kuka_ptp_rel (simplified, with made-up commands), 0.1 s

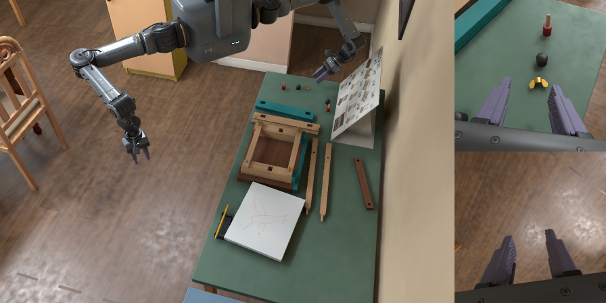R joints 105 94 -113 115 -80 -4 -71, 334 -501 172, 5 3 -100, 2 -100 -3, 42. L joints 75 98 -124 84 -66 49 130, 125 527 73, -13 -72 -68, -92 35 -19, 52. Torso joints 422. Base. Camera 1491 -616 1464, -60 26 -75, 43 90 -2

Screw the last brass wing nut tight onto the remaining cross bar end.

R: PTP_REL {A1 -0.02, A2 0.03, A3 -0.01, A4 0.05, A5 0.01, A6 -0.01, A7 0.01}
L: PTP_REL {A1 -0.74, A2 -1.25, A3 -1.41, A4 -1.98, A5 1.03, A6 2.28, A7 3.06}
